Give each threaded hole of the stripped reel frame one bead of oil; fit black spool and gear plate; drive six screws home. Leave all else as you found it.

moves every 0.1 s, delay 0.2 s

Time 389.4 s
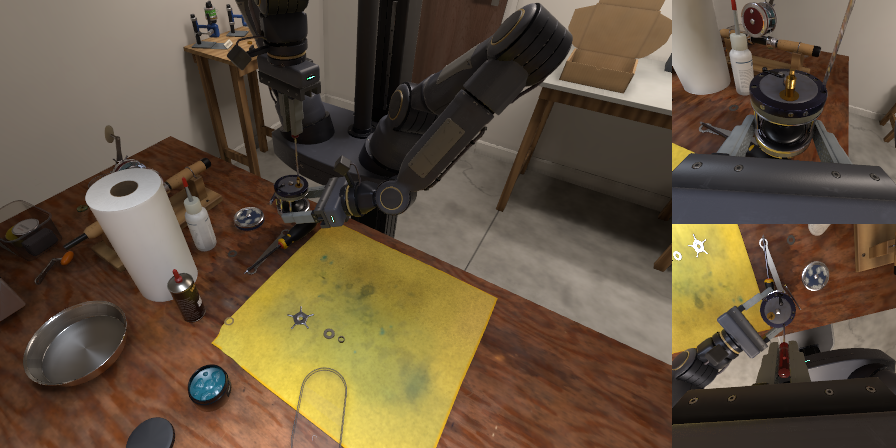C544 R479593407500600500421500561011e449532480 L475635401409534525527501596069e573552400

R502499502500444500500
R501499502500465500500
R500500501500487500500
hold
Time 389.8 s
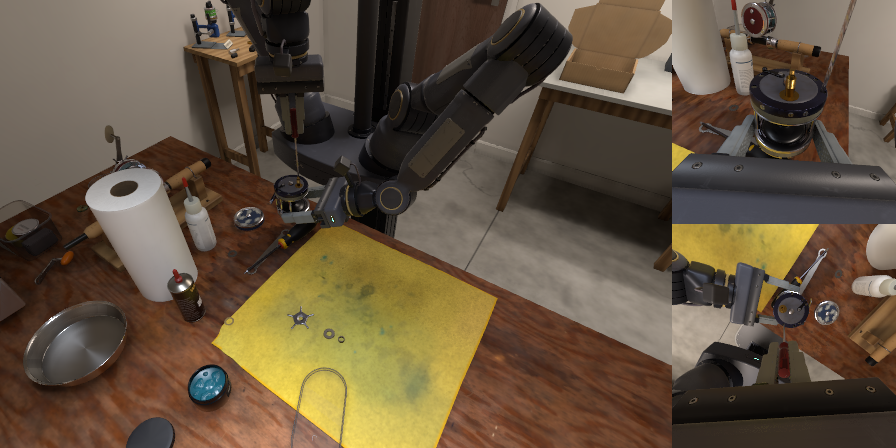C544 R480593407500600500401500483011e444535477 L475635401409534525527501596069e573552400

R500499502500500500500
R500499502
R500503502
R500506502500504500500
R499504501500525500500
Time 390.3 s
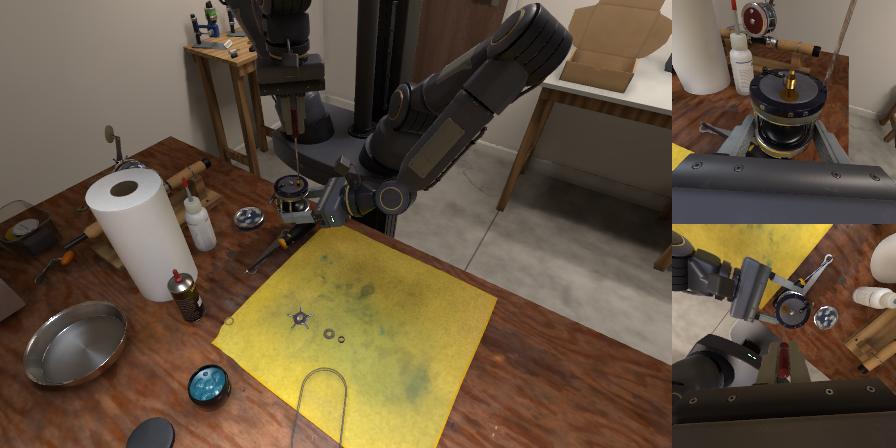C544 R480593407500600500402500478011e444535476 L475635401409534525527501596069e573552400

R498501501500547500500
R498501502499558500500
R498501503499561500500
R498501503499562500500e514493507
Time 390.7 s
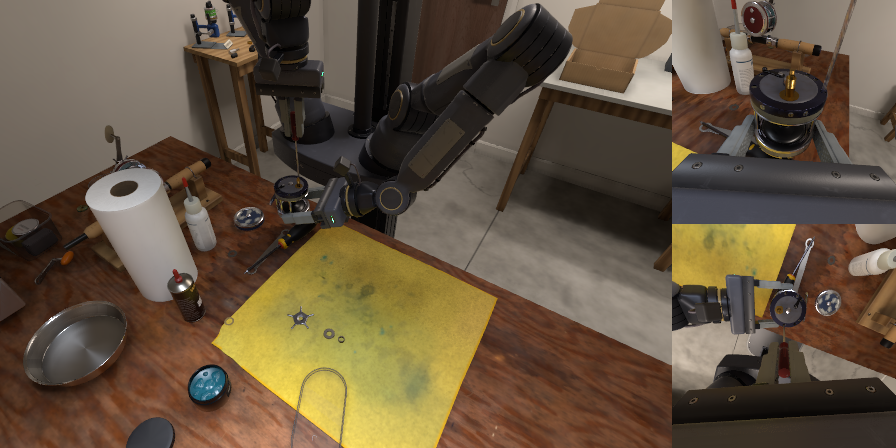C544 R480594407500600500403500523011e445534477 L475635401409534525527501596069e573552400

R498501503500562500500
R499501503500560500500
R499501503500560500500
R499501503500561500500
